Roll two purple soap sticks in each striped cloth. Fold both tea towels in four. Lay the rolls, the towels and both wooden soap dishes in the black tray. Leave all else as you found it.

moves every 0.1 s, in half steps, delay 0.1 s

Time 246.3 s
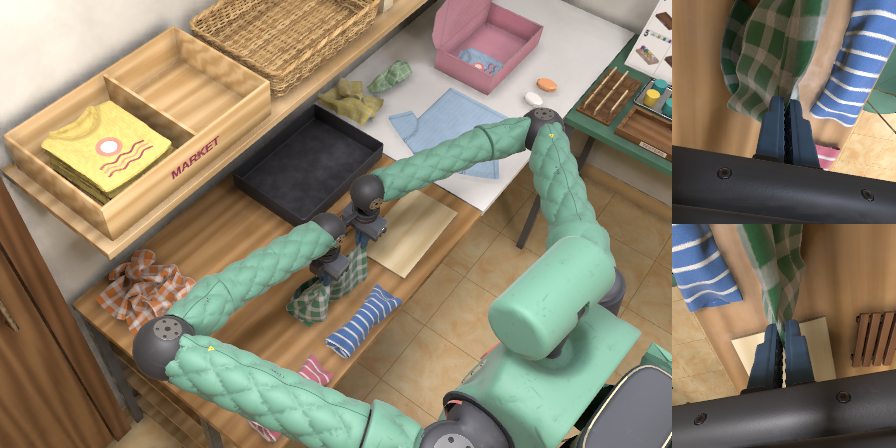C552 R529882527499600500422500562005e645820577 L505882497500600500578500438003e433790399

hold
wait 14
R479492502501502499500 L475494506500502500500
R455488506501506499500 L449490512501506501500
R441488509501506499500 L432488515500508500500e494500483
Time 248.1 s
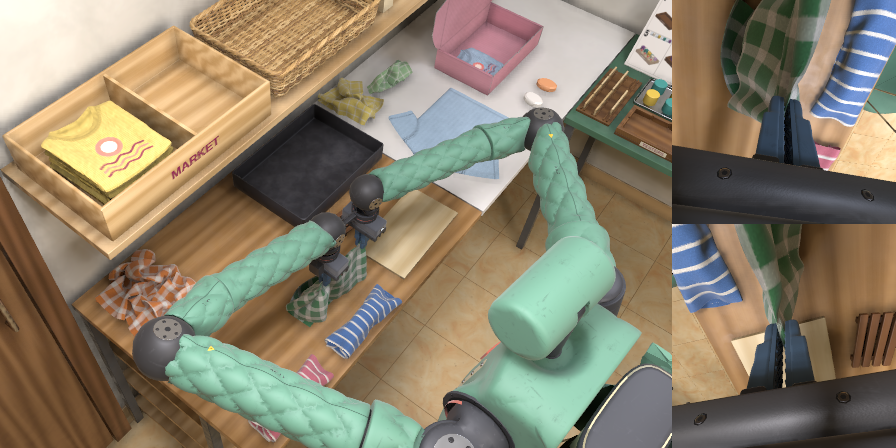C552 R528881527500600500422500563005e643820577 L503881497500600500578500437003e433790398

R441490509500506500500 L432490515500508500500
R445492511500506500500 L437492516501506501500
R445494511500506500500e445500496 L438496518501506501500
R444496512500506500500e439502494 L437498519499506501500
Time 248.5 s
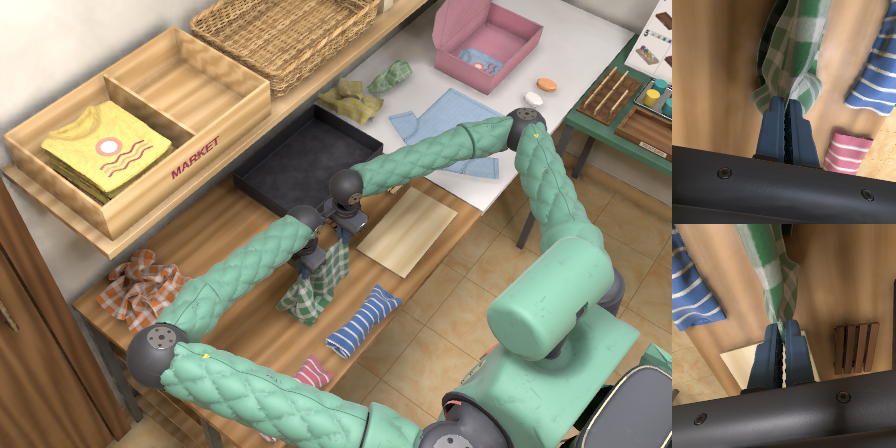C552 R516880530501600500425500566005e633820576 L490880501500600500574500433003e432790394

R441498512501506501500e438502492 L434500519499506501500
R438502512501506501500 L432502518501506501500
R439504514501506501500 L432504518501506501500
R441506512500506500500 L437506519501506501500e502514510
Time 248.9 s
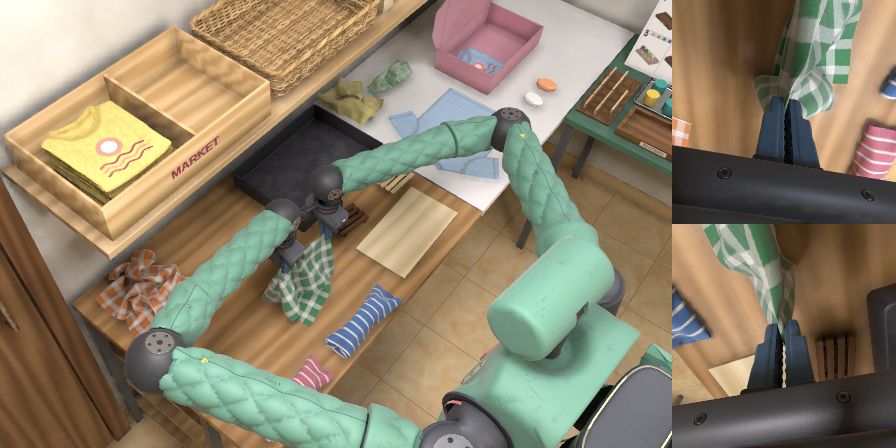C552 R503880533501600500428500570005e622819575 L476881505499600500571500430003e431791392

R442508516500506500500 L438508521500506500500
R446510518501506501500 L442510522
R449512520 L444512523500504500500
R451518522501502501500 L448518525
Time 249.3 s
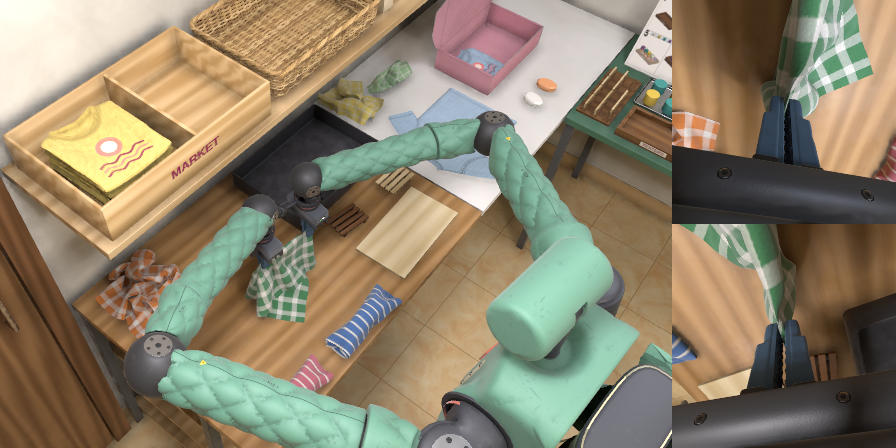C552 R492883536501600500431501573005e612821573 L463883510500600500569500427003e431793392

R451524525 L449524526501502501500e507526530
R452534526 L452534526
R452540526 L454540527
R454548527e447526479 L455548526
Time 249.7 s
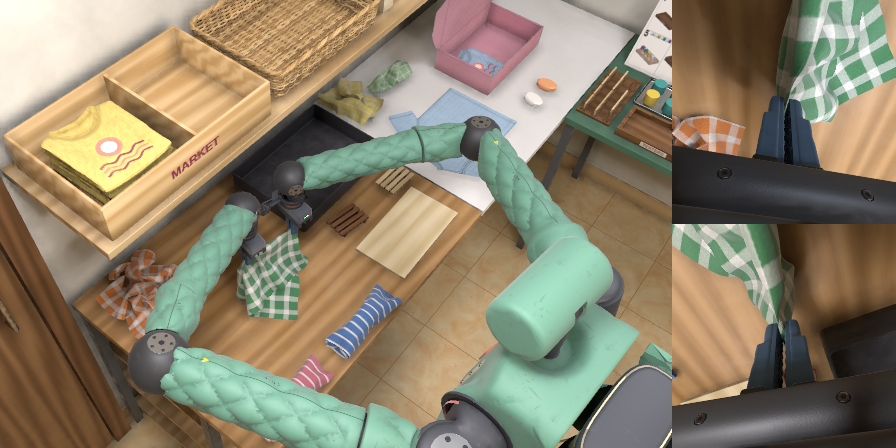C552 R481888542501600500432500573005e604824571 L452888516500600500568500426003e432797395

R455548526e450522479 L456548527
R461544526 L459546525
R464542523 L464542523
R468536522 L469536520
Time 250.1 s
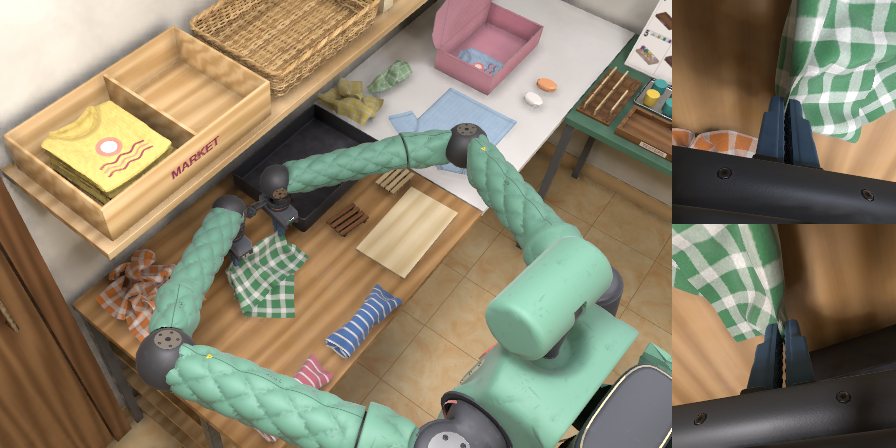C552 R472899548501600500432500573005e596827568 L443899522500600500568500426003e433804400

R471534519 L472534520e517536542
R475530517 L473528519
R478526514 L478526514
R487514507 L487516507
